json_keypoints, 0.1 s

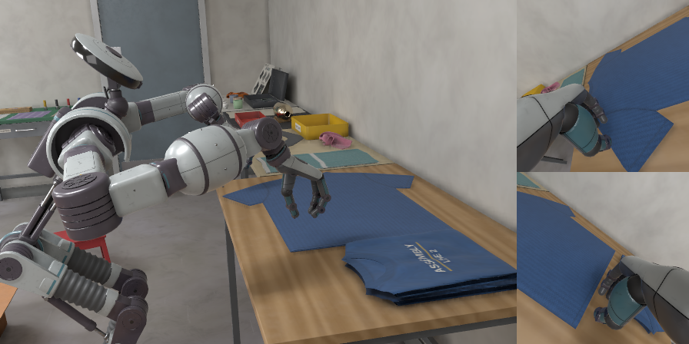R 664 -493 122, 0 -1 -100, 100 6 0, 28, tips 22 34 153, 30 82 154, 6 82 154. L 581 59 113, 0 0 -100, -98 -21 0, 27, tips 21 -34 153, 30 -82 154, 6 -82 154. Base. Camera 309 -1713 608, 18 94 -28, 98 -20 -5
{"right": {"points": [664.2, -492.9, 242.3, 639.8, -494.8, 122.4, 687.5, -492.2, 122.2], "thumb": [21.6, 33.8, 152.9], "index": [29.7, 81.9, 154.4], "middle": [6.0, 82.2, 154.2]}, "left": {"points": [581.6, 58.8, 232.7, 558.2, 53.7, 112.8, 604.4, 63.6, 112.7], "thumb": [21.5, -34.4, 153.4], "index": [29.6, -81.9, 154.4], "middle": [6.0, -82.0, 154.3]}, "base": [0.0, 0.0, 0.000]}

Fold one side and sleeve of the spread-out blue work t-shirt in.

{"right": {"points": [659.1, -484.2, 220.3, 634.4, -486.4, 100.4, 682.3, -480.4, 100.2], "thumb": [21.6, 34.4, 153.1], "index": [29.6, 82.1, 154.5], "middle": [6.0, 82.2, 154.0]}, "left": {"points": [567.1, 48.5, 209.7, 543.2, 43.3, 89.9, 589.7, 53.2, 89.6], "thumb": [21.5, -33.5, 153.9], "index": [29.6, -82.2, 154.4], "middle": [6.0, -82.2, 154.3]}}
